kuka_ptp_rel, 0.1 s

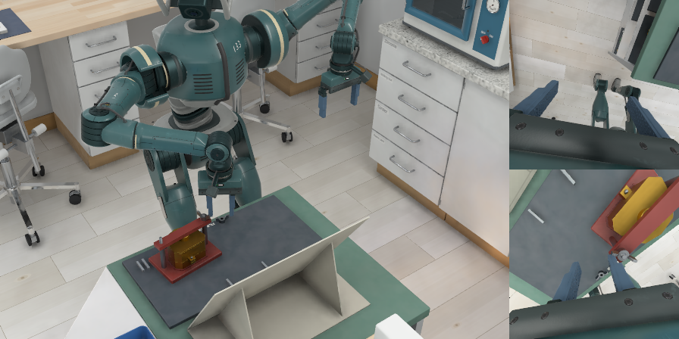R joints 101 47 -104 100 -83 84 -97, 471 -224 138, -1 -1 -100, -52 -85 1, 44. L joints -27 131 35 120 122 -73 47, 370 254 237, 0 0 -100, 0 -100 0, 110. Torso joints 415. Base. Camera 1635 -905 1297, -66 45 -61, 57 82 -1

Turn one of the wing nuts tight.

R: PTP_REL {A1 0.46, A2 0.50, A3 -0.98, A4 -0.76, A5 0.36, A6 -0.42, A7 -3.21}
R: GRIP(43.7)
L: PTP_REL {A1 -0.08, A2 -0.10, A3 -0.13, A4 0.17, A5 -0.21, A6 0.20, A7 0.08}
SET_torso({t1 1.5})
